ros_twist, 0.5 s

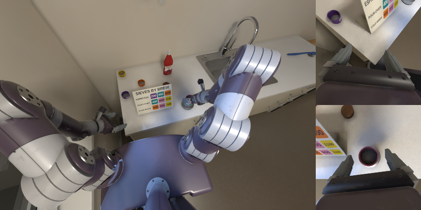R 376 -322 100, 53 10 -84, 19 -98 1, 94. L 305 157 118, 42 -53 -74, -81 -59 -3, 94. Camera 6 -15 738, 49 -10 -86, -21 -98 0

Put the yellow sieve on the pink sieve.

right_twist: {linear: {x: -0.101, y: -0.118, z: 0.097}, angular: {x: 0.00, y: 0.01, z: -0.47}}
right_gripper: {position: 0.094}
left_twist: {linear: {x: 0.213, y: -0.002, z: -0.028}, angular: {x: -0.06, y: -0.05, z: 0.28}}
left_gripper: {position: 0.094}
